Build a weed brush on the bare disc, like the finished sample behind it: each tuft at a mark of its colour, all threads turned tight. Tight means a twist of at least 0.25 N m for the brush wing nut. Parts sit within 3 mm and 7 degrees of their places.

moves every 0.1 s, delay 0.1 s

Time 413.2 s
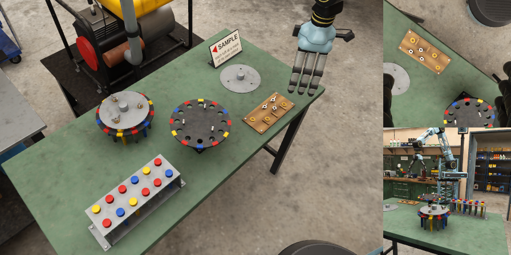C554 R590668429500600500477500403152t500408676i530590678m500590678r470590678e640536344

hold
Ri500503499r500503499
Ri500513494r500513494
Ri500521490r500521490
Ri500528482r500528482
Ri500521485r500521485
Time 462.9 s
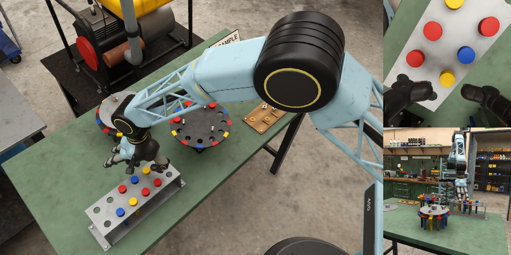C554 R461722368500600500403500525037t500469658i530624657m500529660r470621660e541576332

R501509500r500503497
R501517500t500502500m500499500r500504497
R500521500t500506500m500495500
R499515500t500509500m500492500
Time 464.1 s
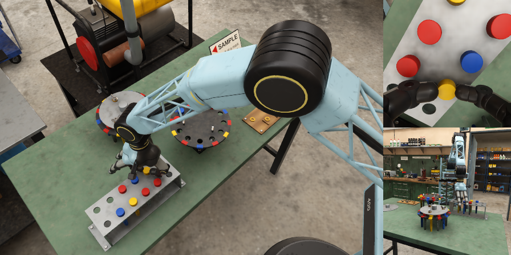C554 R462730368500600500403500525020t500477657i530614665m500520659r470613667e538580333

R500483500i500492505r500496503
R500468500i500492505m500488495r500495503
R500452501500502500500i500492505
R501444501500505500500i500492504r500498501
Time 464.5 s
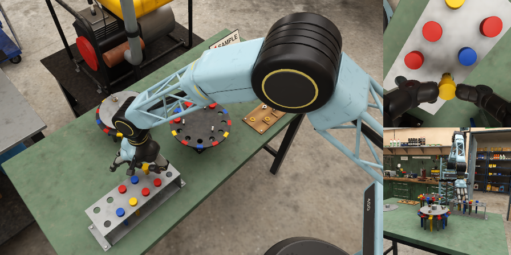C554 R462718368500600500403500526020t500477657i530604671m500520659r470606671e542574331

R501441501500506500500i500492504r500497501
R502442502500507500500i500493504r500496502
R509449513500508499500
R518460527499510499500r500495503
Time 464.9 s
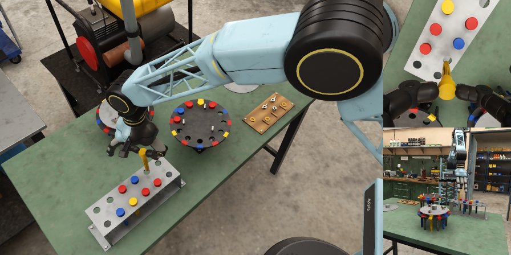C554 R464694371500600501407500537020t500477657i530596676m500520659r470602673e551562327

R526477541499510499500e516489510
R531491548499508500500
R532499549500507500500
R533500550500508500500
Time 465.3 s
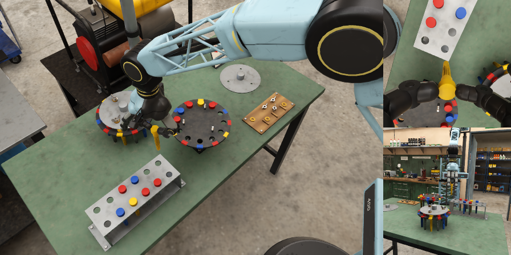C554 R475690388500600500411500547020t500477657i530595676m500520659r470599675e557559333

R532500549500508499500
R531500546500507499500
R523500536500506500500
R516500524501504500500
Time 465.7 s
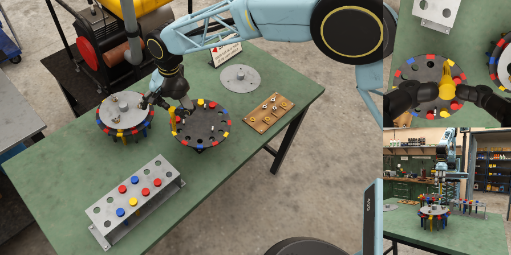C554 R487690406500600499417500555020t500477657i530595676m500520659r470599675e562559341

R508500511
hold
R500499500500500500500
R500499500
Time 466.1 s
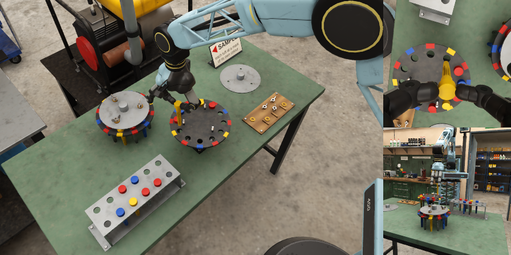C554 R489689409500600500418500557020t500477657i530595676m500520659r470599675e562559342

hold
R500506500
R500516500
R500529501
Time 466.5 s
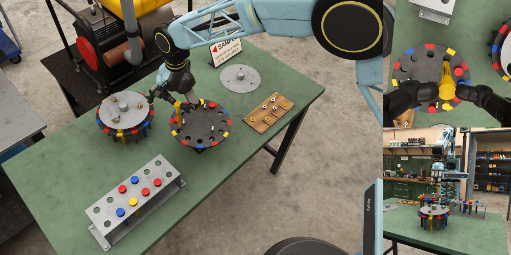C554 R489692409500600500418500557020t500477657i530595676m500520659r470599675e561560343

R500539501
R500546500
R500548499
R500545499
